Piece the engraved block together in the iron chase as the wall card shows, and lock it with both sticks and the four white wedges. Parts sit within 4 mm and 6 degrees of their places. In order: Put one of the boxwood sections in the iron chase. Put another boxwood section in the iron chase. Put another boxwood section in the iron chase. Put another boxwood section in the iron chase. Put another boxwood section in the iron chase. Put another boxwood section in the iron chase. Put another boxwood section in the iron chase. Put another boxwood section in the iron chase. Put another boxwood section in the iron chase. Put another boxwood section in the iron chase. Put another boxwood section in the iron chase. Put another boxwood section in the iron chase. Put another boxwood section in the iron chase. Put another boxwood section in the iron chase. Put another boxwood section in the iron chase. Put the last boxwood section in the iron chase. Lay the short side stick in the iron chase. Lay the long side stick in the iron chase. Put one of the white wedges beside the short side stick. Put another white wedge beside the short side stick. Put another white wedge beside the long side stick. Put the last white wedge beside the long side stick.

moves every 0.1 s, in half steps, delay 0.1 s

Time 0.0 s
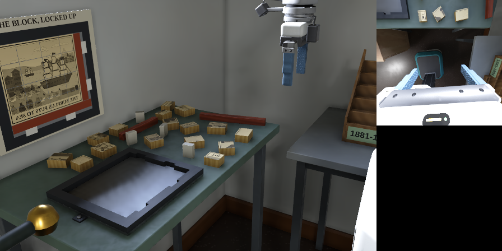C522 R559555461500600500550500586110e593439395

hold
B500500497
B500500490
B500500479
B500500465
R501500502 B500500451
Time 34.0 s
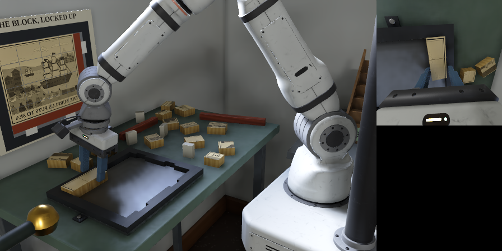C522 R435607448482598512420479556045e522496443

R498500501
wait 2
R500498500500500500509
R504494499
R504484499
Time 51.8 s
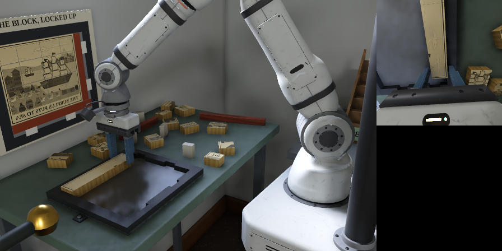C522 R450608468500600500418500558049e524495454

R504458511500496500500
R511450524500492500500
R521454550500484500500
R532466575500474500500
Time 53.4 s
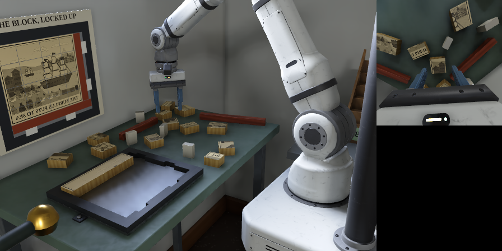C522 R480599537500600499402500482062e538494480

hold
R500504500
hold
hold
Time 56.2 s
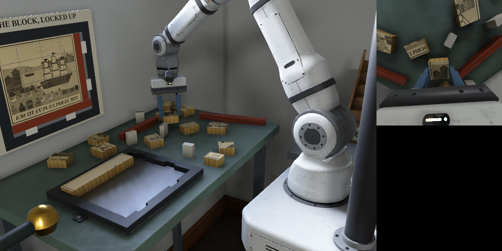C522 R480602538499600500402500482047e536496482

R480436446500534500500
R467458418499550498500
R461482395497566499500
R456498382498574501500
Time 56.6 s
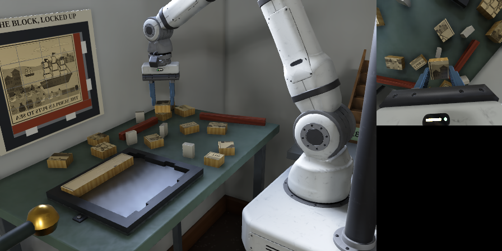C522 R474590524500600500401500511047e540491473

R455500378500576500500
R454498376500578500500
R454500376498578501500
R454500376498578501500
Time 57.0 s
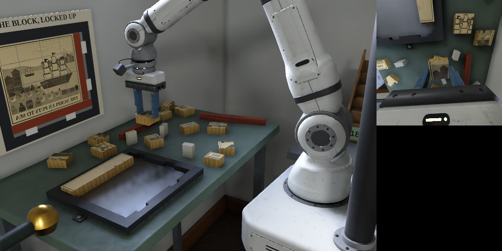C522 R464590498500600501423500563047e540488463

R452500377498580501500
R452500377498580501500
R452500377498578501500
R452502377500578500500
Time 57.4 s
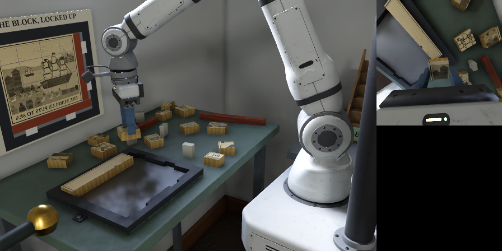C522 R454590471500600500470500596047e536489454

R452504377500578500500
R453512379498576501500
R454524383498574501500
R460532398498566501500
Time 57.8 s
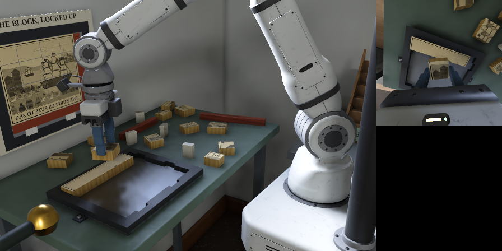C522 R444592445500600500526500596047e529491446

R469536422498550501500
R480534452499532503500
R489526476500516500500
R497516491500506500500
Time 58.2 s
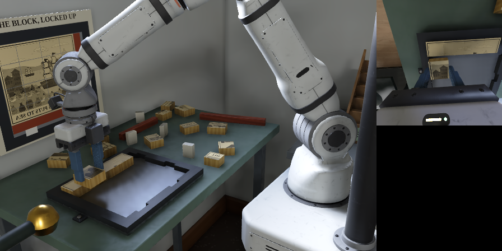C522 R438599430500600500556500583047e521496440

R497508499
hold
hold
R500500500
hold
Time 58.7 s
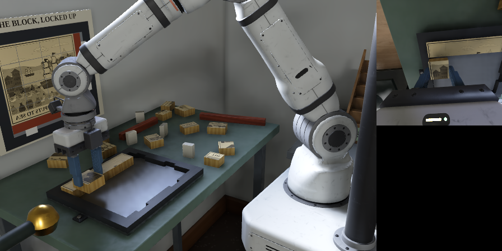C522 R438601430500600500557500582047e520497439

hold
R503510497
R505522496500502500500
R503530497
R499528498
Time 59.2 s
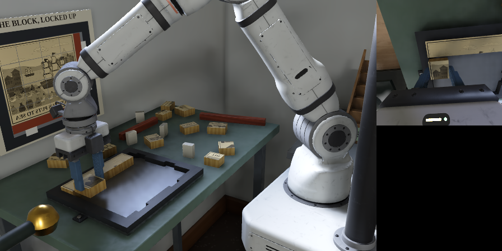C522 R439604429500600500558500582047e519497439

R495520498
R493512498
R494508500
R496506500
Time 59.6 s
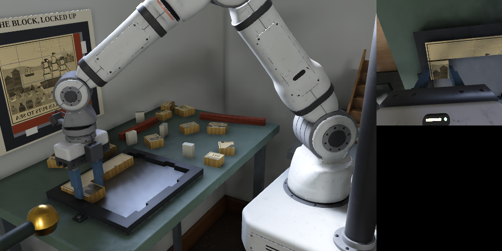C522 R438608429500600500558500582047e516499438

hold
hold
R500500500
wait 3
R500500500500500500510
R500500500500500500509
hold
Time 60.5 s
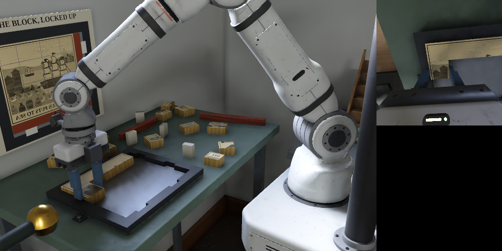C522 R437608429500600500558500582047e516500438

hold
hold
hold
R499484498500500500516
R500466500
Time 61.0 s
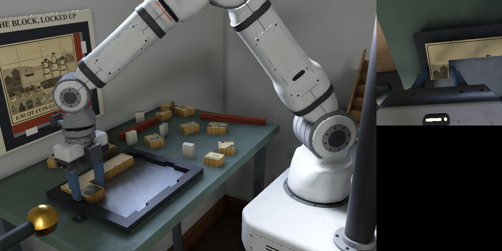C522 R437608429500600500558500582056e516500438

R503446509500498500500
R509436524500494500500
R518440549500486500500
R528454575500480500500
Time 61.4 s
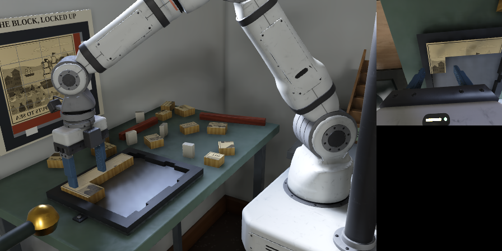C522 R438598431500600500556500583072e521496440

R538476597500476500500
R543492610500472500500
R544500614500470500500
R543502616500470500500
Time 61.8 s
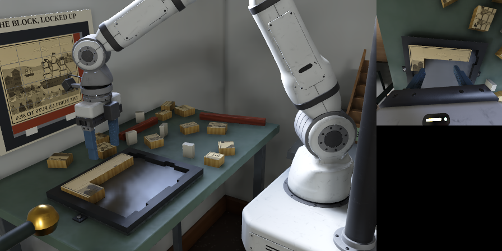C522 R445592451499600500540501591072e529491447

R545500615502470499500
R545500615502470499500
R543500616502470499500
R543500616502470499500
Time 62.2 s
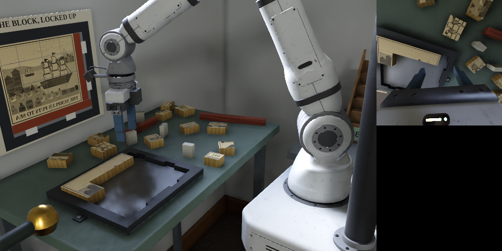C522 R455592476499600499519501598072e535489455

R545500615502470499500
R545500615500470500500
R543500616500470500500
R543500616502470499500
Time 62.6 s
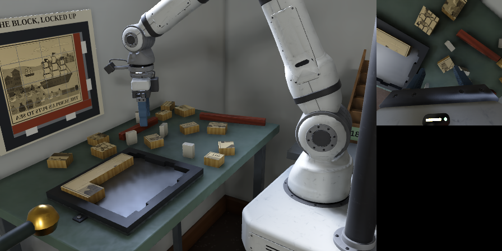C522 R465592501499600499497501600072e539489463

R543500614502470499500
R543500616502470499500
R541500617502470499500
R543500616502470499500
